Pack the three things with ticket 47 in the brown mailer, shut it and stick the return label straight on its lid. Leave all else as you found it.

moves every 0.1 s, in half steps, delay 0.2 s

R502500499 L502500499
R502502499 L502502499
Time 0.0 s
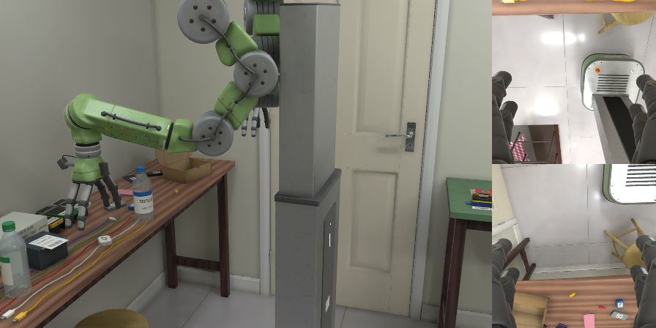C516 R508604715500600500465500407126t518426647i518574647m482574647r482426647e514559641 L406620550500600500535500594126t518574647i518426647m482426647r482574647e482570550

R502508499e500510500 L500508500e500510500
R500518500e500520500 L500518500e500520500
R500530500e500530500 L502530499e500530500
R500538500e500538500 L502538499e500538500
R502546499e500544500 L500546500e500544500
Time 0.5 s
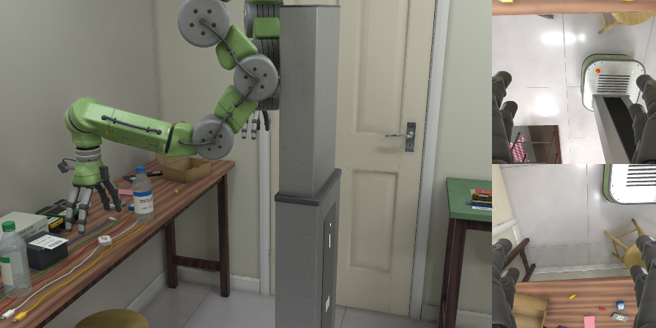C516 R508608715500600500465500406126t518426647i518574647m482574647r482426647e514562641 L406623550500600500535500594126t518574647i518426647m482426647r482574647e482572550

R502552499e500548497 L500552500e500546500
R502550499e500548500 L502550499e502546499
R500546500e500546500 L502546499e502546499
R502542499e500544500 L502542499e500546500
R502544499e500546500 L502546499e500546500
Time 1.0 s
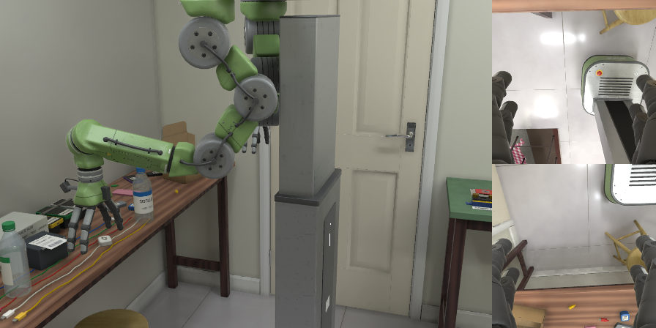C516 R508622715500600500465500406126t518426647i518574647m482574647r482426647e514576641 L406638550500600500535500594126t518574647i518426647m482426647r482574647e482586550

R503544500e500546500 L502546499e500546500
R500544500e500546500 L502544499e500546500
R500542500e500544500 L500542500e500544500
R502542499e500544500 L500544500e500544500
R502542499e500544500 L502542499e500544500
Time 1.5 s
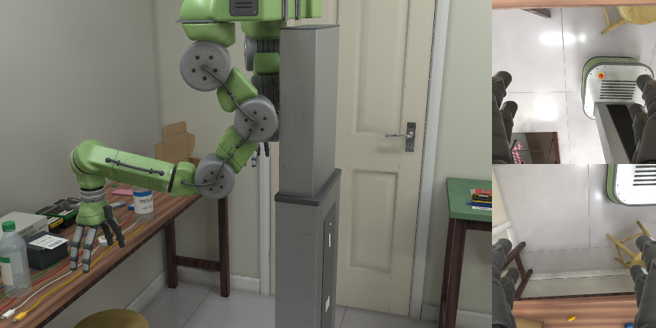C516 R508633715500600500465500406126t518426647i518574647m482574647r482426647e514586641 L406649549500600500535500594126t518574647i518426647m482426647r482574647e482597550

R502544499e500544500 L502542499e500544500
R500542500e500542500 L502542499e500542500
R500540500e500542500 L500540500e500542500
R502542499e500542500 L500542500e500542500
R502542499e500542500 L500542500e500542500
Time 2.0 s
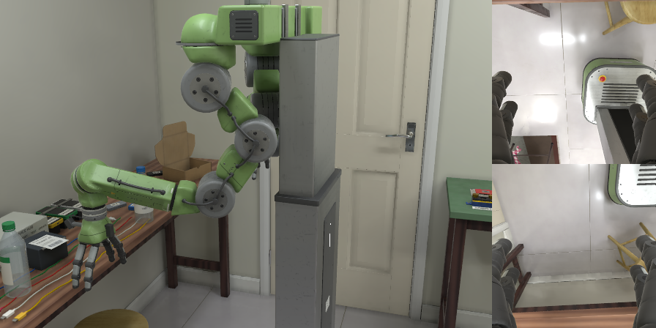C516 R508645715500600500465500406126t518426647i518574647m482574647r482426647e514598641 L406661549500600500535500594126t518574647i518426647m482426647r482574647e482609550

R502540499e500542500 L502540499e500542500
R500540500e500542500 L502540499e500542500
R500540500e500542500 L502542499e500542500
R502538499e500540500 L502538499e500540500
R502530499e500534500 L500530500e500536500
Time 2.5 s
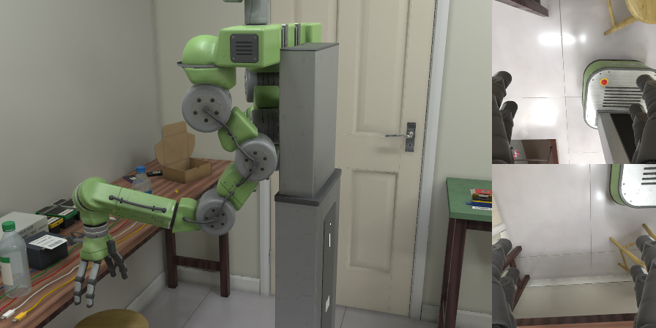C516 R508657715500600500465500406126t518426647i518574647m482574647r482426647e514610641 L406672549500600500535500594126t518574647i518426647m482426647r482574647e482620550

R502522499e500526500 L500522500e497530500
R500512500e500516500 Le500516500
hold
hold
hold
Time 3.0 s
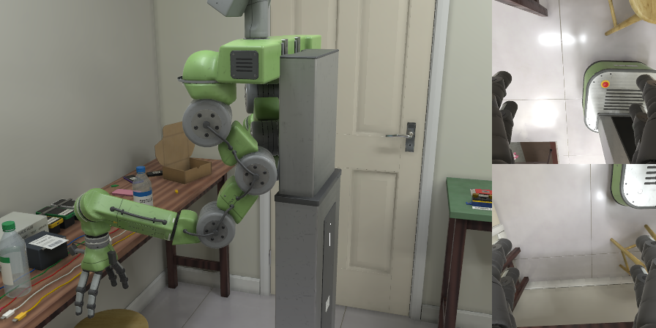C516 R508663715500600500465500407126t518426647i518574647m482574647r482426647e514618641 L406678550500600500535500594126t518574647i518426647m482426647r482574647e482629550

L502502499
hold
R495494504500498500500t500505500i500495500m500495500r500505500 L496494501500498500500t500498501i500504501m500504501r500496501
R483486511500496500500t500511500i500489500m500489500r500511500e497504518 L487482503501496502500t500492503i500512504m500512504r500488504
R462474524500494500500t500511500i500489500m500489500r500511500 L475466505501492504500t500497501i500504502m500504502r500496502
R437462534499490498500t500510499i500489499m500489499r500511499 L461446509501486504500t500492502i500511503m500511503r500489503
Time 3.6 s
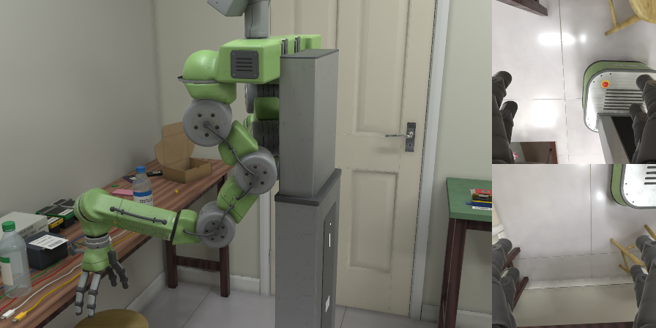C516 R507662716500600500465500406126t518427647i518573647m482573647r482427647e514618641 L406678550500600500535500594126t518574647i518426647m482426647r482574647e482628550

R420456538499486498500t500507500i500489500m500489500r500511500e482480562 L448432515501482507500t500502499i500498499m500498499r500502499
R407458536497486500500t500506500i500489500m500489500r500511500 L440426519502478509500t500497501i500507501m500507501r500493501
R401464531498486501500t500505500i500488500m500488500r500512500 L438426523504476507500t500506498i500492497m500492497r500508497
R397468524500486500500t500506500i500489500m500489500r500511500 L438428529505474509500t500504498
R395472518500486500500t500507500i500490500m500490500r500510500 L436434536505470509500
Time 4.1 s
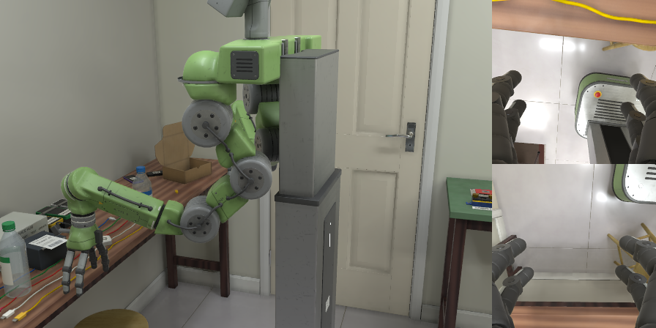C516 R490653724502600498475499403096t518443647i518554647m482554647r482446647e510614655 L394663553494600501521501598117t518568649i518435649m482435649r482565649e471624551

R392476512500486503500t500508500i500495500m500495500r500505500 L435440544505466509500
R392480505500488503500t500509500i500496500m500496500r500504500 L436450554505464509500i500498499m500498499r500502499
R392484499500488500500t500501500i500499500m500499500r500501500 L436462564506460508500
R391490492500488500500t500507500i500483498m500483498r500517498e443482529 L440474571508458506500
R390494487500488503500t500501500i500499500m500499500r500501500e444478521 L445486580508456501500
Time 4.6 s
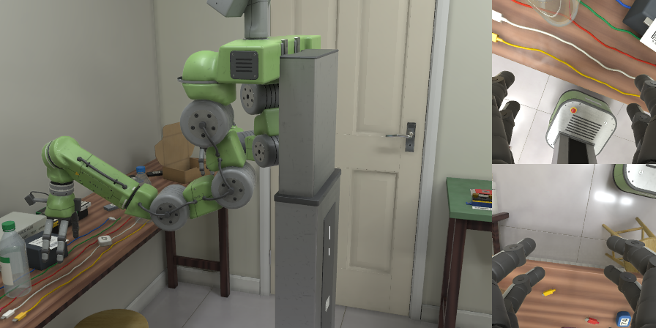C516 R457645729503600497488498401071t518455647i518542647m482542647r482458647e494606671 L374645566486599502488497599126t518572647i518428647m482428647r482572647e449617555

R392494481500488503500t500504500 L453494584507454496500
R393496475500488503500t500502500e442472512 L458496584506452492500
R395502471500488503500 L465492576505454488500
R395504465500488503500 L469480563503458485500
R397506458501488504500 L478472545500466484500
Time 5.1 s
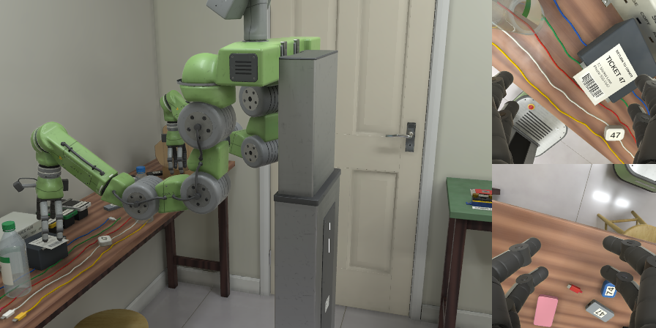C516 R430644725504600497499497400066t518458647i518539647m482539647r482461647e481600675 L361643586488599501451493587126t518572646i518428646m482428646r482572646e435614564

R401508453501488504500 L486470524501476489500
R405510446500488503500 L495478509500488494500
R410512440500488503500 L500488500502496499500
R417516432501488504500
R420518426501488504500e451494473
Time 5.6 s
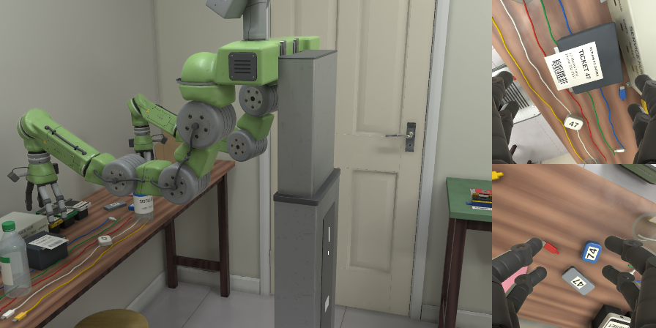C516 R402646714504600497510497401065t518459647i518540647m482540647r482460647e464598675 L355637597500600500428500570126t518572646i518428646m482428646r482572646e423602572

R428520420501488504500 L503500497500500500500
R435522413501488504500
R447524406500488503500
R458524400500488503500
R471524397501488504500
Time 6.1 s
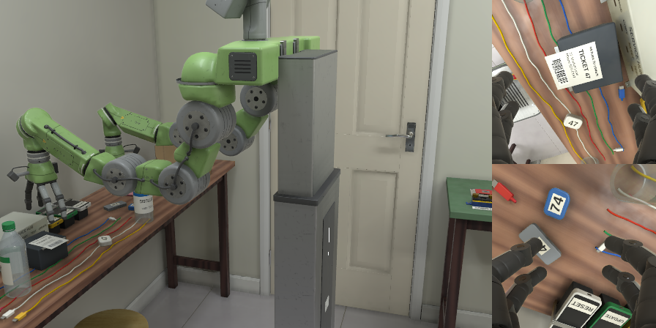C516 R379652691503600498523497403065t518459647i518540647m482540647r482460647e449597664 L355637597500600500428500569126t518572646i518428646m482428646r482572646e423602572

R482524395501488504500
R495524392500488503500
R508524391500490500500
R521522394501490502500
R530522396500490503500
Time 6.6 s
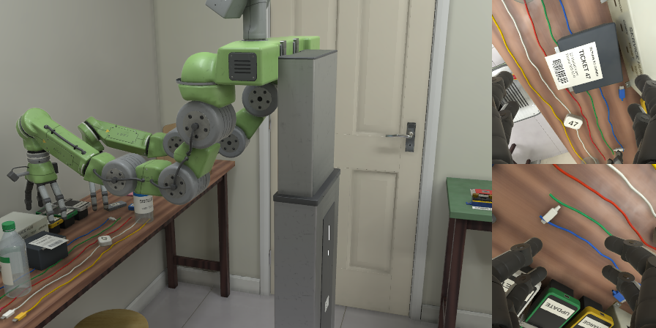C516 R373658665501600499533499406065t518459647i518540647m482540647r482460647e448602653 L355637597500600500428500569126t518572646i518428646m482428646r482572646e423602572

R540522398498492501500 L503496500
R547518406500492500500
R544514422500492500500
R533510446
R521506469
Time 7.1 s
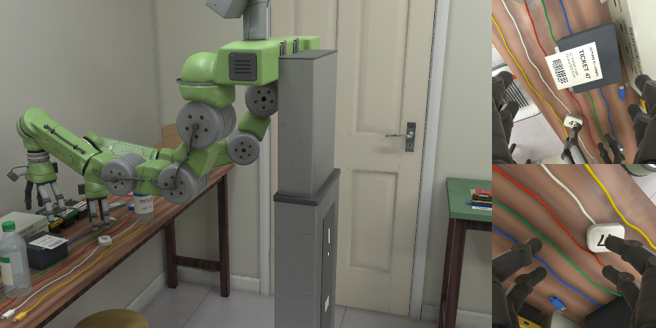C516 R382664634500600501542500409065t518459647i518540647m482540647r482460647e460613638 L355636597500600500428500569126t518572646i518428646m482428646r482572646e423602572

hold
hold
R501498502500498500500
L503498500
hold
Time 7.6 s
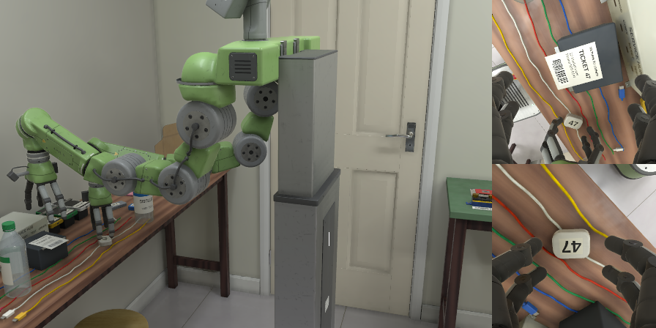C516 R385666629500600500543500410065t518459647i518540647m482540647r482460647e462614637 L355636597500600500428500569126t518572646i518428646m482428646r482572646e423602572

hold
hold
R504498502 L506496500
hold
hold
hold
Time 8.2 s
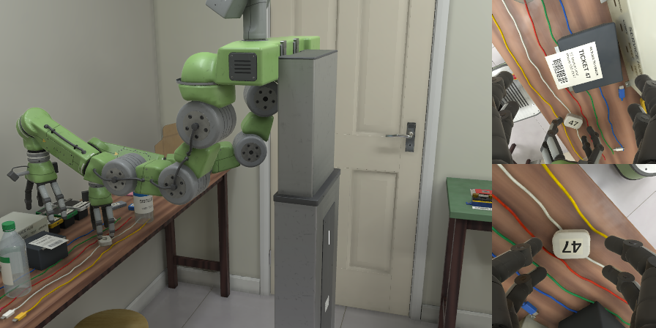C516 R386665629500600500544500410065t518459647i518540647m482540647r482460647e462614637 L355636597500600500428500569126t518572646i518428646m482428646r482572646e423601572

hold
R503500500
R503504500
R503508500
R503510500
R503510500
R501510502
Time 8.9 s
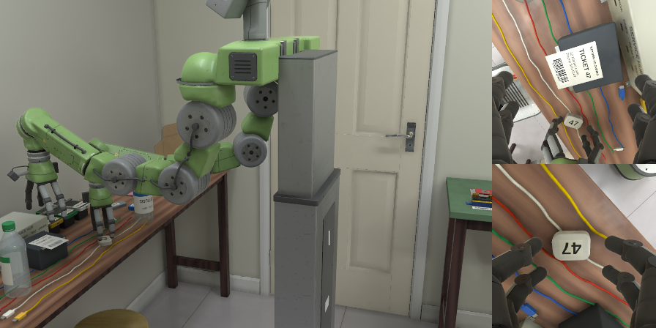C516 R386667629500600500544500410065t518459647i518540647m482540647r482460647e462615637 L356636597500600500428500569126t518572646i518428646m482428646r482572646e423601572

R501510502
R504508502
R504508502
R503510500
R500510500
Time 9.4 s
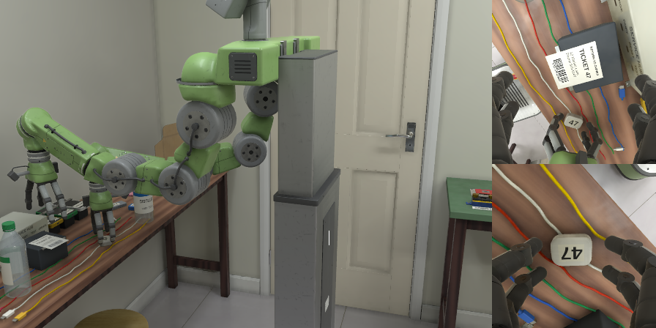C516 R386670629500600500544500410065t518459647i518540647m482540647r482460647e462616637 L356636597500600500428500569126t518572646i518428646m482428646r482572646e423601572

R502508499
R503508500
R503510500
R501510502
R503508500
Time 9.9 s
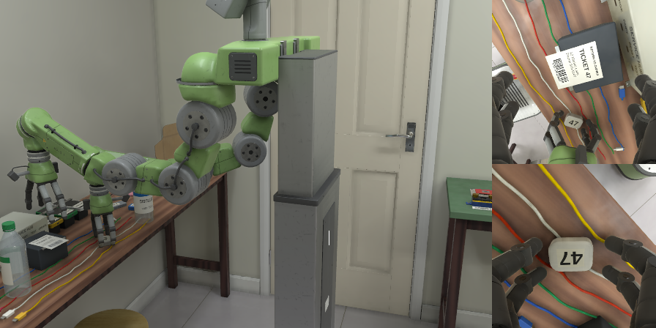C516 R386673629500600500544500410065t518459647i518540647m482540647r482460647e462617637 L356636597500600500428500569126t518572646i518428646m482428646r482572646e423601572

R503508500
R503510500
R503498500
hold
hold
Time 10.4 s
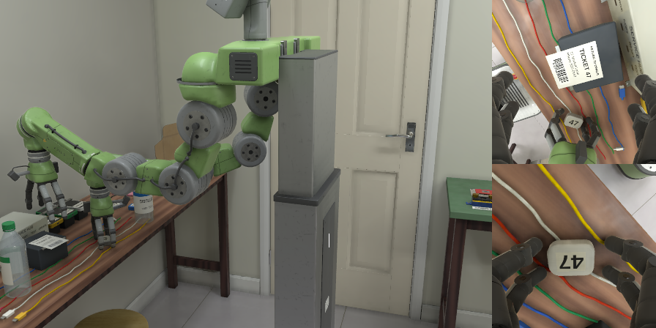C516 R386674629500600500544500410065t518459647i518540646m482540647r482460647e462618637 L356636597500600500428500569126t518572646i518428646m482428646r482572646e423601572

hold
hold
hold
Rt500503500i500497500m500497500r500503500
Rt500508500i500492500m500492500r500508500
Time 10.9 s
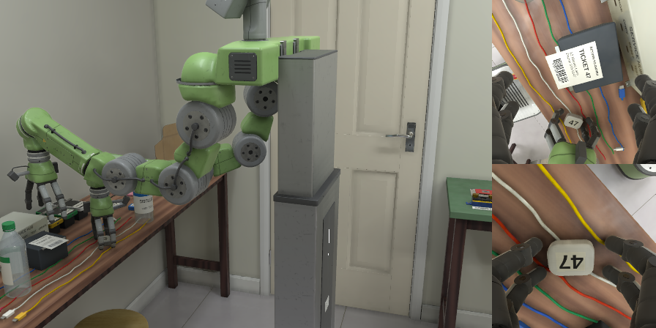C516 R386674629500600500544500410066t518459647i518541647m482541647r482459647e463618637 L356636597500600500428500569126t518572646i518428646m482428646r482572646e423601572

R501498502t500512500i500488500m500488500r500512500
Rt500512500i500488500m500488500r500512500
Rt500512500i500488500m500488500r500512500
Rt500503499i500497499m500497499r500503499
Rt500507497i500489497m500490497r500509497
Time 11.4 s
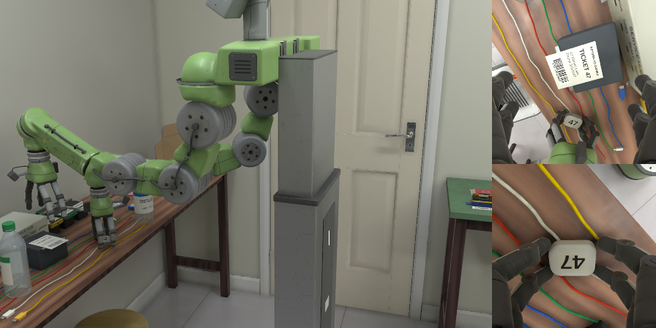C516 R386674629500600500544500410043t518471647i518530647m482530647r482471647e462618637 L356636597500600500428500569126t518572646i518428646m482428646r482572646e423601572

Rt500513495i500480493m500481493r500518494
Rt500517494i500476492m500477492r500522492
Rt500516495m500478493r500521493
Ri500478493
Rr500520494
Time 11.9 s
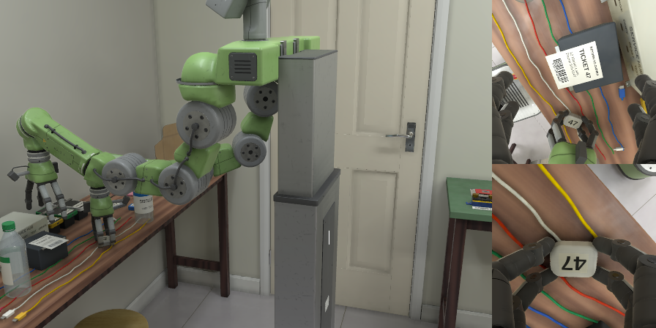C516 R386674629500600500544500410038t519473646i518527646m482527646r482474646e462618637 L356636597500600500428500569126t518572646i518428646m482428646r482572646e423601572

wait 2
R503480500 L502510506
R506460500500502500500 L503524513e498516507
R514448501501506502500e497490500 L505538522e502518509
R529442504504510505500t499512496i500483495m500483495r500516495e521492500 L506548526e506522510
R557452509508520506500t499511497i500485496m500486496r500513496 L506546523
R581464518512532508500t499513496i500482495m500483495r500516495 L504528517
